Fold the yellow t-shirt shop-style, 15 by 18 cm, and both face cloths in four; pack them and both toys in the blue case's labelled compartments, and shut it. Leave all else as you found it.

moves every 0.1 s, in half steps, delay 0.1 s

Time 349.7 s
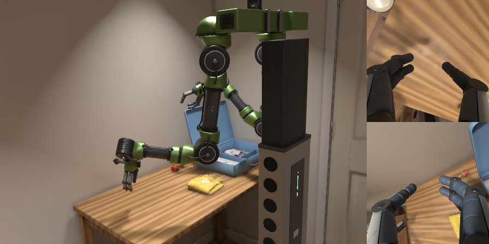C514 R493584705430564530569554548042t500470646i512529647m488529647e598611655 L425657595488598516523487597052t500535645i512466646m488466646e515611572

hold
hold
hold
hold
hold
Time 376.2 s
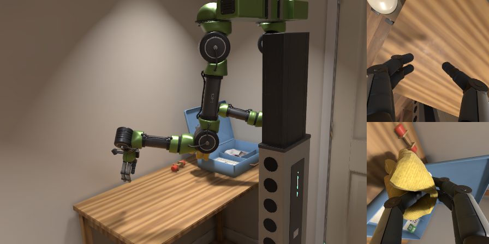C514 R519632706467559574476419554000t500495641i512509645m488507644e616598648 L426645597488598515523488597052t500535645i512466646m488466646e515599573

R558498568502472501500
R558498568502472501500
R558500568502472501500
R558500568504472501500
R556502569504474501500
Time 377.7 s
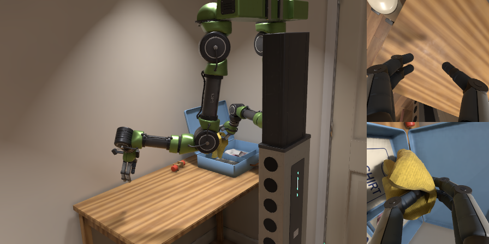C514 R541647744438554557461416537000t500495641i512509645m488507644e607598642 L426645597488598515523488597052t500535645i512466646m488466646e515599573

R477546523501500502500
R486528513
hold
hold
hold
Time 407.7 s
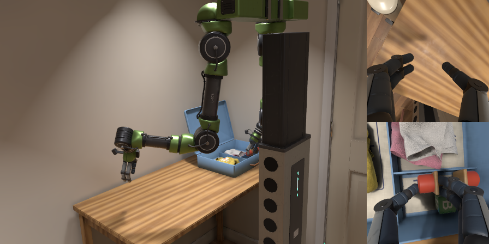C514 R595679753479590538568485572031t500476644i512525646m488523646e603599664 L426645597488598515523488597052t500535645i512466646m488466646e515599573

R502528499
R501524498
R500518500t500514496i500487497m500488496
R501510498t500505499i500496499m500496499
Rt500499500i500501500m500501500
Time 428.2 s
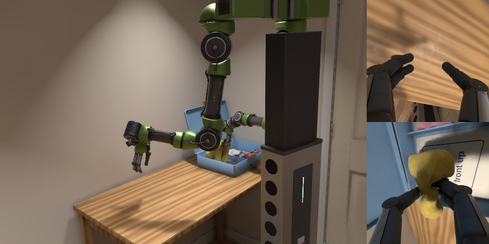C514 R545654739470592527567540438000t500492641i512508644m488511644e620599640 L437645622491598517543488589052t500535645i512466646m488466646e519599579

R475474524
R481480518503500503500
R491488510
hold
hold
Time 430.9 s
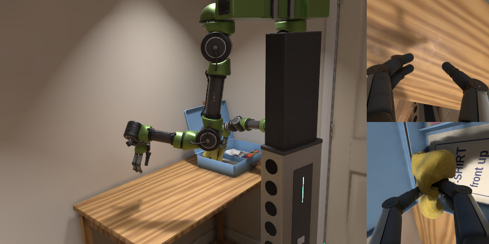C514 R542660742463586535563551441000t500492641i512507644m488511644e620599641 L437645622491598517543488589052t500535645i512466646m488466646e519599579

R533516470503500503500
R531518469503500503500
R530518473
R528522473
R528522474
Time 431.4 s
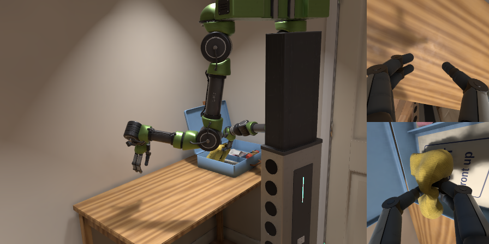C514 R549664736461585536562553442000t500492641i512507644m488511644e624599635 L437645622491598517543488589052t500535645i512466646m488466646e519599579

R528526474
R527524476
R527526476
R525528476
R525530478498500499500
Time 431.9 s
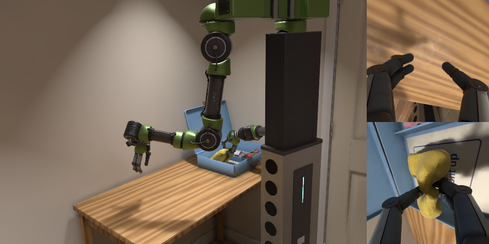C514 R554670731461585536562553442000t500492641i512507644m488511644e626599630 L437645622491598517543488589052t500535645i512466646m488466646e519599580

R522530479497500497500
R522532479497500495500
R520534481495500495500
R519536482495500495500
R516536486493500494500
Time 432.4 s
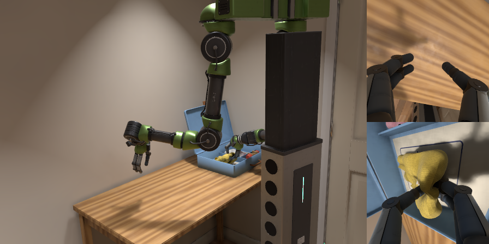C514 R559677726463587534563550441000t500492641i512507644m488511644e626598629 L437645622491598517543488589052t500535645i512466646m488466646e519599580

R513538489493500494500
R510536492494500492500
R508532494494500492500
R505524495495500495500
R502514499497500497500m500478489
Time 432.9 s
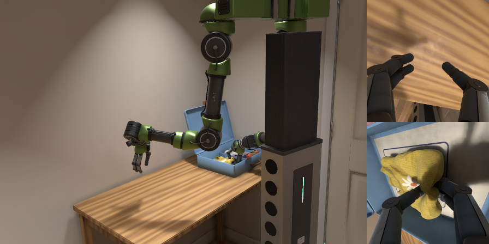C514 R561685724468590530566544439000t500492641i512507644m488511644e625599631 L437645622491598517543488589052t500535645i512466646m488466646e519599580

hold
hold
hold
hold
hold
R501502498495500496500t500522487i500483491m500480490
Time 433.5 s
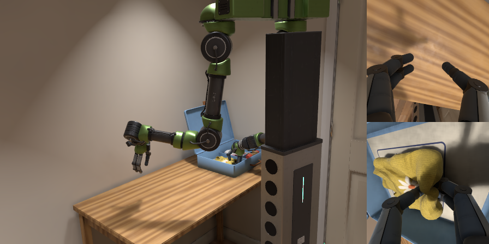C514 R561686724469591529566542439000t500492641i512507644m488511644e625599632 L437645622491598517543488589052t500535645i512466646m488466646e519599580

R501506498492500492500t500518490i500486493m500483492
R500508500491500489500t500513494i500490496m500488495
R500506500491500489500t500510496i500493497m500490496
R500504500489500489500t500506498i500496499m500494498
R502500499489500489500t500496502i500505501m500502500
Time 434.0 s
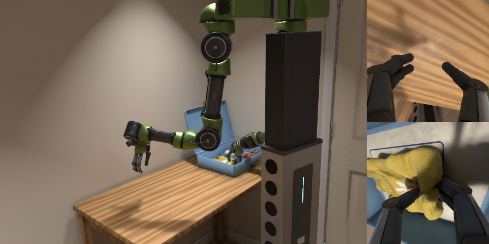C514 R561688724475594523569534436002t500491642i512508644m488512645e624599634 L437645622491598517543488589052t500535645i512466646m488466646e519599580

R505500497489502489500t500490503i500510502m500507501
R507500496491502489500t500489503i500510502m500507501
R505500495492500492500t500487502i500511501m500509501
R505500495492500492500t500489502i500506501m500505501
R505500495494500492500t500488501i500506500m500505500
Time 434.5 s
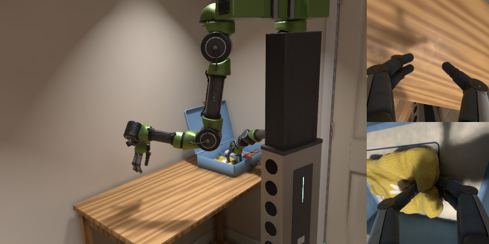C514 R562688723483597516571524434027t500477645i512521646m488521646e623599636 L437645622491598517543488589052t500535645i512466646m488466646e519599580

R507498498494500492500t500490501i500505500m500504500
R507498496495500495500t500491500i500505500m500504500
R505500495495500495500t500492500i500505500m500505500
R506500493495500496500i500504500m500504500
R505500495495500496500t500494499i500505500m500505500
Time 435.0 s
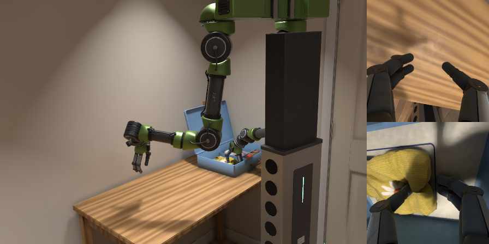C514 R563688722487598512572518433045t500465646i512527647m488527647e622599637 L437645622491598517543488589052t500535645i512466646m488466646e519599580

R505500495497500497500m500504500
R505500495497500497500t500495499i500505500m500505500
R506500493497500497500t500497500m500504500
R505498495497500497500t500499500
R504490499t500501501
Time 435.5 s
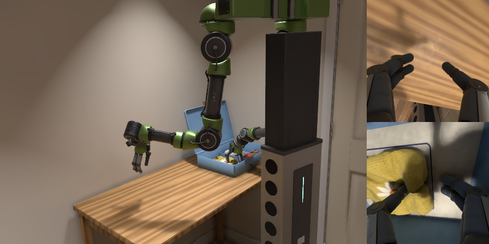C514 R564688721490599509572514432056t500460645i512533647m488533647e622599637 L437645622491598517543488589052t500535645i512466646m488466646e519599580

R499478502499500498500t500502501
R496464505t500503501
R492454506500500500500t500504500
R492446508503500503500
R492444508505500505500
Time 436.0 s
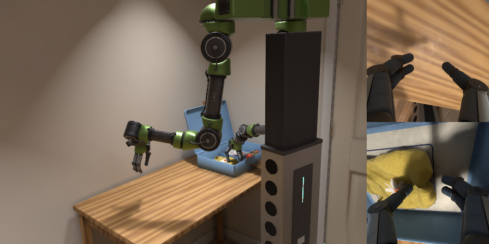C514 R563681723490599509572514432052t500464646i512533647m488533647e623599636 L437645622491598517543488589052t500535645i512466646m488466646e519599580

R492444508506500508500
R492448508506500508500t500501500
R494456507507500506500
R496466505505500505500
R497480503503500503500
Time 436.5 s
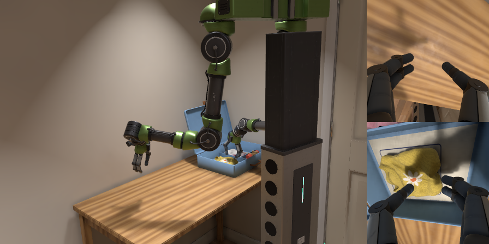C514 R561670724485598514572520433051t500465646i512533647m488533647e625599633 L437645622491598517543488589052t500535645i512466646m488466646e519599580

hold
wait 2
R502498499
Rt500501500m500499500
R502500501502492499500i500499500
R501500502502484499500t500503500i500497500m500497500
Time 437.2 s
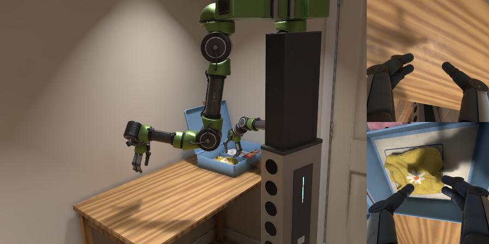C514 R560669725485598514572521434050t500466646i512533647m488533647e625599633 L437645622491598517543488589052t500535645i512466646m488466646e519599580

R499500504503474497500t500507498i500495499m500495499
R499500504505466495500t500503500i500497500m500497500
R498502506506460493500t500507499i500495499m500495499
R498502506507458496500t500514497i500489498m500489498
R496502505505458495500t500502500i500498500m500498500
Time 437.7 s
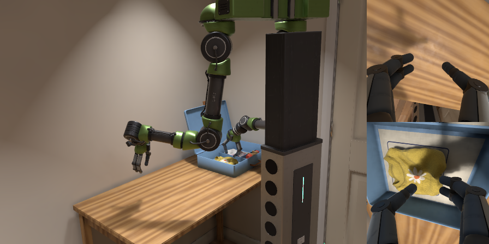C514 R560670726485598514587520454034t500475644i512526646m488526646e623599635 L437645622491598517543488589052t500535645i512466646m488466646e519599579

R498502506507460496500t500509498i500492499m500492499
R498502506506460493500t500496502i500502501m500502501
R499504504506460493500t500499502i500499501m500499501
R499504504506460493500t500501500i500499500m500499500
R499504502505458495500t500501501i500498501m500498501
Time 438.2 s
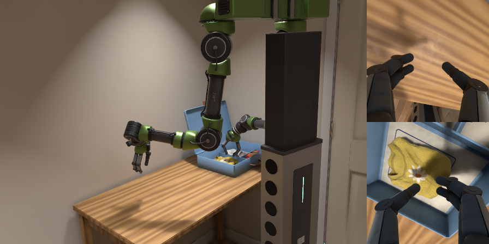C514 R559671727485598515597517483029t500477645i512523646m488523646e620599640 L437645622491598517543488589052t500535645i512466646m488466646e519599580

R500504500505458495500t500505498i500496499m500496499
R502504501505458495500t500512496i500491498m500491498
R502504501506460493500t500502500i500499500m500499500
R502504501506460493500t500506499i500495499m500495499
R500504500506460493500t500493503i500503502m500503502
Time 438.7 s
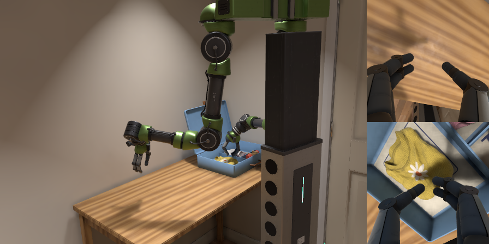C514 R559672727485598514598513515016t500485643i512517645m488517645e618599645 L437645622491598517543488589052t500535645i512466646m488466646e519599579

R502504501505460495500
R502506499505460495500
R502506499506460493500m500502500
R501508498506458493500i500501500
R501508498506458493500
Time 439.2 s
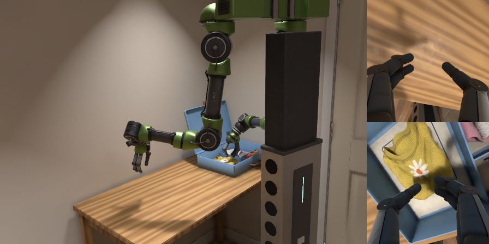C514 R559673727485598514589507544023t500479645i512519647m488520647e616599650 L437645622491598517543488589052t500535645i512466646m488466646e519599579

R501508498505460495500
R502510499506460493500
R502510499506460493500
R502514501505462495500
R500518500505474497500
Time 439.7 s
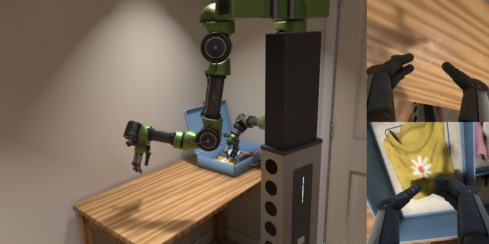C514 R559676727485598514572501569024t500479645i512520647m488520646e614598656 L437645622491598517543488589052t500535645i512466646m488466646e519599579

R500524500
R500534500
R500540500
R499536502
R500528500
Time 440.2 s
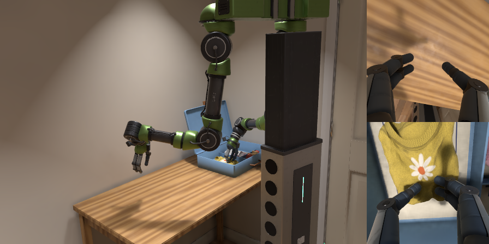C514 R559683728485598515568500573024t500479645i512520647m488520646e612597659 L437645622491598517543488589052t500535645i512466646m488466646e519599579

R500516500
hold
hold
hold
R502502501t500497500i500503500m500503501
Rt500495500i500504500m500505501
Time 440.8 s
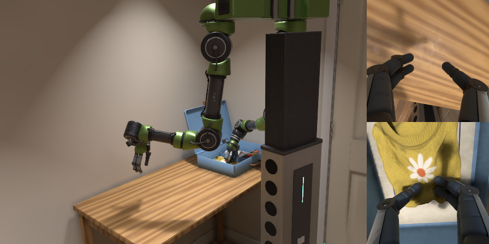C514 R558685728485598515568500573025t500478646i512520647m488520646e611596660 L437645622491598517543488589052t500535645i512466646m488466646e519599579

R500504500t500493500i500505500m500507501
R501504498t500494500i500504500m500507500
Rt500493500i500507500m500509500
Rt500493500i500507500m500508500
R502504499t500493500i500509500m500509500
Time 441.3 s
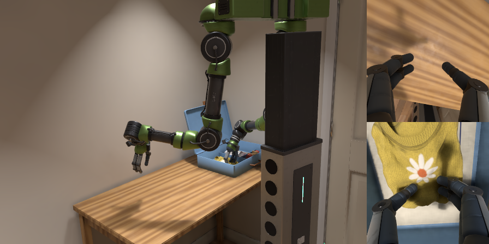C514 R558686728485598515568500573041t500469645i512527646m488529647e611596660 L437645622491598517543488589052t500535645i512466646m488466646e519599579

R501504498t500492500i500510500m500510500
R501504498t500493500i500509500m500509500
R501504498t500492500i500510500m500511500
Rt500493500i500508500
Rt500491500i500509500m500512500
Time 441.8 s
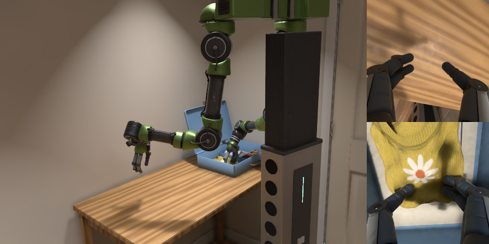C514 R558687728485598515568500573057t500463645i512538646m488535646e611596661 L437645622491598517543488589052t500535645i512466646m488466646e519599579

Rt500491500
Rt500489500i500507500m500514500
R501500496
Rt500489500i500507500m500509500
Rt500492499i500503500
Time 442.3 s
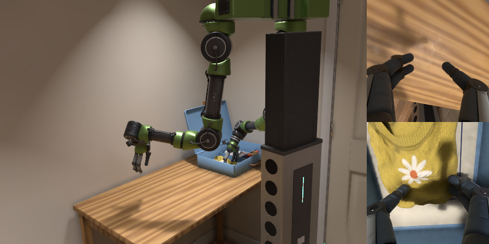C514 R558687728485598515568500573078t500453645i512546646m488549646e611596661 L437645622491598517543488589052t500535645i512466646m488466646e519599579

Rt500506500i500495500m500495500
Rt500523498i500483499m500483500
Rt500537494i500474497m500472498
Rt500536490i500472495m500471496
Rt500523493i500480496m500478496
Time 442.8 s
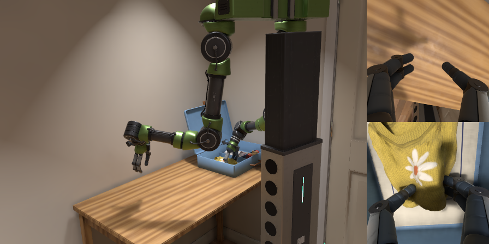C514 R558687727485598515568500573027t500482640i512525644m488527645e611596661 L437645622491598517543488589052t500535645i512466646m488466646e519599579

Rt500503500i500496500m500495499
Rt500480506i500514503m500513502
Rt500469506i500524503m500523503
R501500498t500469504i500524502m500522502
Rt500476501i500515501m500514501
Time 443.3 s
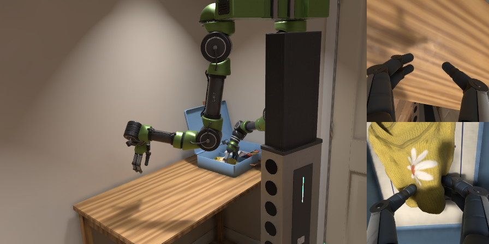C514 R558687727485598515568500573063t500460645i512540647m488540647e611596661 L437645622491598517543488589052t500535645i512466646m488466646e519599579

Rt500484500i500506500m500505500
Rt500490500
Rt500499500i500499500m500499500
R502490499t500514500i500493500m500493500
R502482499t500528497i500483498m500483498
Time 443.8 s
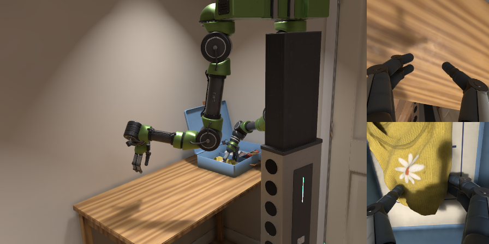C514 R558687727485598515568500573078t500449645i512544647m488544647e611596660 L437645622491598517543488589052t500535645i512466646m488466646e519599579

R502470499t500538493i500474496m500474496
R501462498t500530493i500476496m500477496
R500456500t500517496i500483497m500484497
R501458498t500503501i500492500m500492500
R502464499t500497504i500498502m500497502
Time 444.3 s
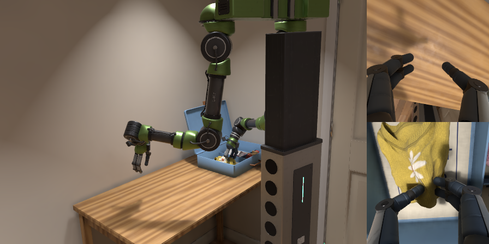C514 R558679727485598515568500573013t500486640i512516643m488516643e613597657 L437645622491598517543488589052t500535645i512466646m488466646e519599579

R502474499t500495504i500501502m500500502
R502484499t500488505i500510503m500510503
Rt500482503i500518502m500518502
Rt500476501i500525501m500525501
Rt500479500i500522500m500522500
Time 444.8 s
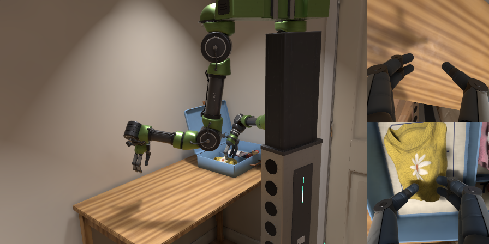C514 R558676727485598515568500573047t500467646i512531647m488531647e613597656 L437645622491598517543488589052t500535645i512466646m488466646e519599579

hold
hold
hold
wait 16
R502498501498502499500 L505500505498506506500
R502496501498504501500t500501500i500499500m500499500 L507500512499514512500
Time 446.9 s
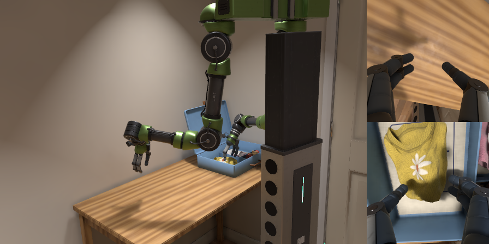C514 R558676727485598515568500573075t500454645i512545646m488545646e613597656 L437645622491598517543488589052t500535645i512466646m488466646e519599579

R504494501498508501500 L511502520496522522500
R504494501497512503500 L514504525496528528500
R506494500497512503500t500501500i500499500m500499500 L517504529496532530500
R506494500497512503500 L516502531495534532500
R506494500497512503500t500505500i500496500m500496500 L516502531495534532500
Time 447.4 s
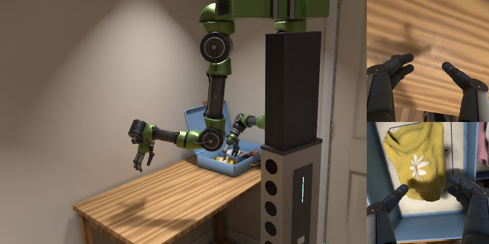C514 R558675728484598513573503568073t500454645i512545646m488544646e614598656 L439646627478596518560499580052t500535645i512466646m488466646e524599579

R504492501497514503500t500501500i500499500m500499500 L516500531495534532500
R504492501497514503500t500506500i500495500m500495500 L518502532495536532500
R504492501498512501500t500500501i500499500m500499500 L518500532496536530500
R504494499496512501500t500499500 L520500532496536530500
R504494499495512503500t500499500 L520498532496536528500
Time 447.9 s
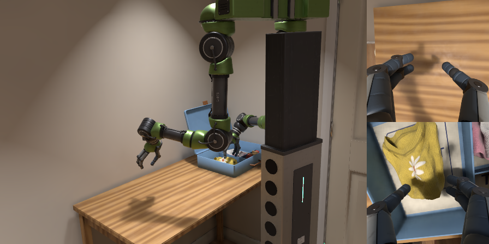C514 R559673728484598513579505561066t500458646i512541646m488541646e614598654 L442646634461589522577518562052t500535645i512466646m488466646e530599577

R504494499497514503500 L522498535496536528500
R504494501497512503500i500499500m500499500 L522498535496536528500
R504494499497512503500t500501500 L522500533496536528500
R504494499497512503500 L522498533496536530500
R504494499497514503500t500505500i500497500m500497500 L525498532496538528500
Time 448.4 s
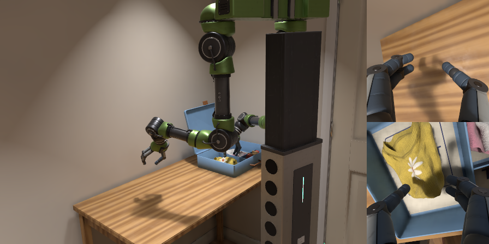C514 R560672728483598511584509553066t500458646i512541646m488541646e615598653 L446646642450580532584537539052t500535645i512466646m488466646e534599574

R504494499498514501500t500501500i500499500m500499500 L526498532496538528500
R504494501498512501500t500505499i500496500m500496500 L526498532495538526500
R504494501497512503500t500501500i500499500m500499500 L528498533495538526500
R504494499495512503500t500499500 L528498533495538526500
R504496499495514503500t500499500 L530498533497538526500
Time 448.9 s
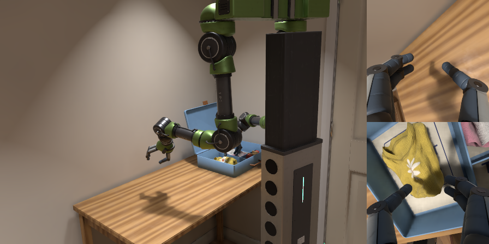C514 R560671729482598511589512544059t500462645i512538646m488538647e616598652 L451646650445571544582556513052t500535645i512466646m488466646e537599572

R504496499497512503500 L530496533497538526500
R504496499497512503500t500501500i500499500m500499500 L531496531495540526500
R506494500497512503500 L531498531495540526500
R504494499498514501500 L531498531495540526500
R504496499498514501500t500504500i500497500m500497500 L533498532495538526500
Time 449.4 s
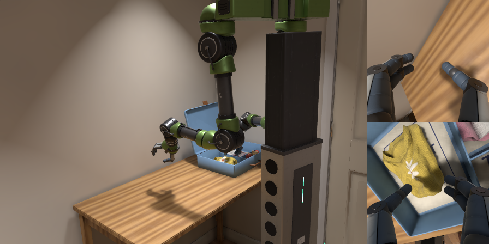C514 R561671729481598509592515535059t500461645i512538646m488538647e617599650 L458645658447562558570571488052t500535645i512466646m488466646e539598569

R504496499498512501500t500501500i500499500m500499500 L533498530495538526500
R504496499497512503500t500505500i500496500m500496500 L536498528496540524500
R504496501497512503500t500501500i500499500m500499500 L536498527496540524500
R504496499497514503500t500499500 L538498527496540524500
R504496499497512503500t500499500 L538500527494540523500
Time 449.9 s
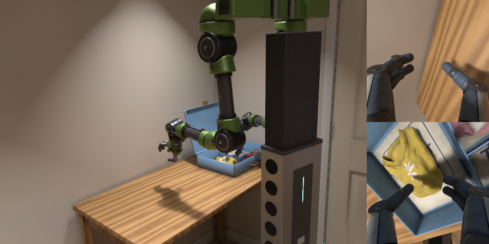C514 R562670729480598509595517526053t500465645i512535647m488535647e617599649 L465645665455555570549581468052t500535645i512466646m488466646e539598567

R504496499495512503500 L538500527494540523500
R504496499495512503500t500501500m500499500 L539500525494540523500
R504498499495514503500t500504500i500497500m500497500 L539498525496540524500
R504498499498514501500t500501500i500499500m500499500 L539498525496540524500
R504498499498512501500 L539498523493540525500
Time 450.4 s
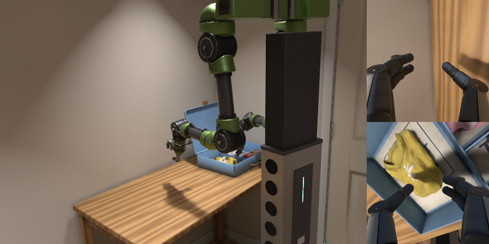C514 R563670729479597508597520516051t500466645i512534647m488534647e618599647 L474645671468552579522586453052t500535645i512466646m488466646e538598565

R504496499498512501500 L540500521493540525500
R504496499496512501500 L540502521494540523500
R504496499496512501500 L540502521494540523500
R504498501496512501500 L540502519494538523500
R502498499495512503500 L539500517494536523500
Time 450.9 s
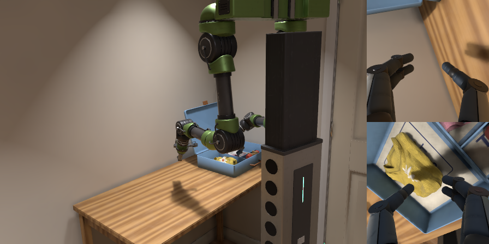C514 R564669729479598507598521506052t500465645i512534647m488534647e618599646 L482645676484552584491584447052t500535645i512466646m488466646e537598565

R502498499 L528500510496526515500
L515500504
hold
hold
hold
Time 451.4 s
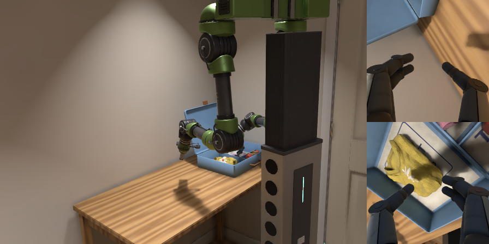C514 R564669729478597506598522501052t500465645i512534647m488534647e619599646 L487645679491553585476581447052t500535645i512466646m488466646e536598564

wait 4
R502498499498504499500 L513500504498514508500
R502498501496508499500 L526500509495526517500
R504498501496512501500 L538502514494536523500
R504498501496512501500 L539502515491540525500
R504498499495514503500 L540504513491540525500
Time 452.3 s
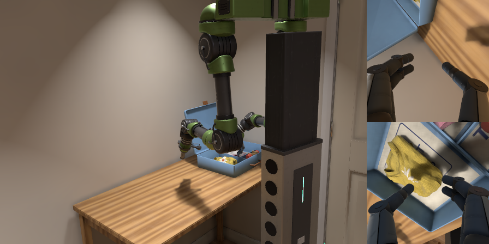C514 R564669730478598505597522495052t500465645i512534647m488534647e619599646 L492646681500555583458576450052t500535645i512466646m488466646e535598564

R504498499496512501500 L540502513491540525500
R504498499494512500500 L540504511491538525500
R504498499494512500500 L540504511491538525500
R504498501496514501500 L540504511491538525500
R504498499496514501500 L539504511493540525500
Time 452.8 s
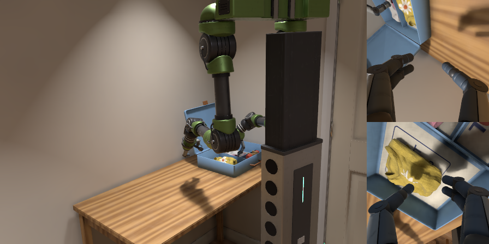C514 R565669730478598503596522485052t500465645i512534647m488534647e619599645 L501647684513562577432562461052t500535645i512466646m488466646e533598566

R504498499496512501500 L539504509494540523500
R504496499496512501500 L537504508492540523500
R504496501496512501500 L537504508491538525500
R504498499495512503500 L535504508491538526500
R504498501495512503500 L536504506493538527500
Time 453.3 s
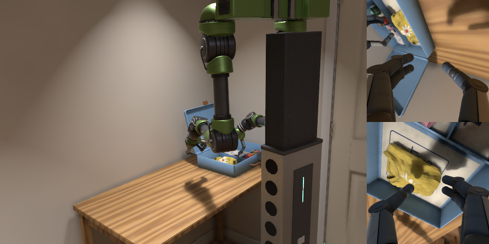C514 R566669730478597501594522475052t500465645i512534647m488534647e619599644 L509648686522570568413546481052t500535645i512466646m488466646e532599567

R504498499496512501500 L534504505493538527500
R504498499496512501500 L534504505491536526500
R504498499494512500500 L534502505491536526500
R504498499494512500500 L534502505491536526500
R504498499496512501500 L532504505493538527500
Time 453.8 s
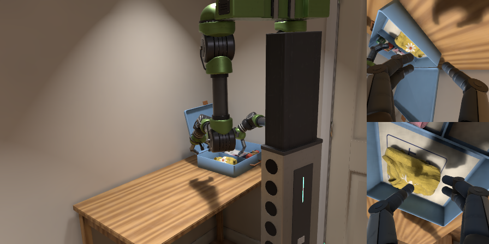C514 R567668730477597499592522466052t500465645i512534647m488534647e619599644 L517650687524579556404527504052t500535645i512466646m488466646e530599569

R502498499496512501500 L532504505493538527500
R502498499496512501500 L532504505493538527500
R502498499496512501500 L531502502493536527500
R505498497496514501500 L529500502492536529500
R505498497496514501500 L530500498492534529500
